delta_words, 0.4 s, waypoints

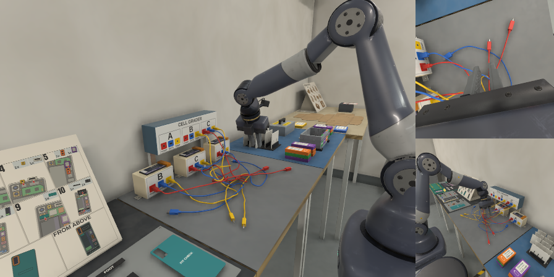R 180 276 858, 24 91 34, 82 1 -58, 18. Base. Camera 410, -1 28 96, 100 4 0

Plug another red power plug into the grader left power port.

R right 42 down 45 away 38 cw 14 B500500500
